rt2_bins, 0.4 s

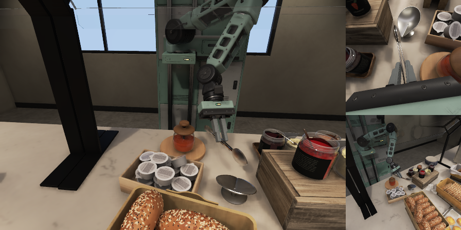R 749 48 58, 68 17 -71, 29 -96 5, 13. Camera 1253 -62 368, -90 -8 -42, -9 100 0

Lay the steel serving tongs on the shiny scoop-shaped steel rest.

0 150 128 141 130 104 83 255
